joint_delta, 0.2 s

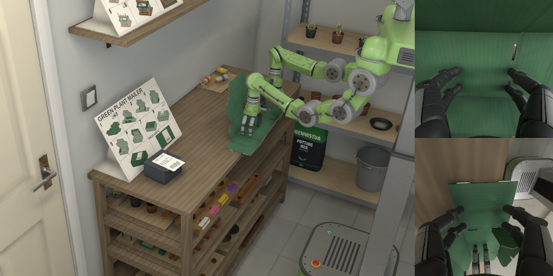R joints 8 10 59 27 151 128 -51, 562 -190 37, -8 30 -95, -100 -1 8, 69, tips 18 -43 147, 18 43 147, -18 42 147, -18 -43 146. L joints -17 22 27 55 134 129 60, 575 44 17, 1 -1 -100, 0 100 -1, 84, tips 19 50 146, 18 -50 146, -18 -50 146, -18 50 147. Torso joints 745. Base. Camera -120 1999 1306, 36 -76 -55, -90 -44 2

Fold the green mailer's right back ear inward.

R520648392421504495476501t500500500i500500500m500501500r500500500 L497500484497509477515508t499501501i500493500m500500501r500500500 T499 B500500500
